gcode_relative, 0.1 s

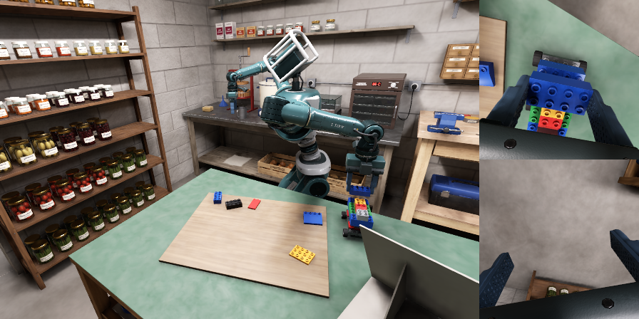R 396 -309 218, 0 0 -100, 0 100 0, 110. L -161 520 130, 0 0 -100, -98 19 0, 62. Base. Camera 136 1304 597, 13 -90 -41, -99 -13 -5

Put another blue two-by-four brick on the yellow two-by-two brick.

T2 G91 G1 X0.0 Y0.0 Z-5.4 A-0.1 B-0.1 C0.2 S52.4
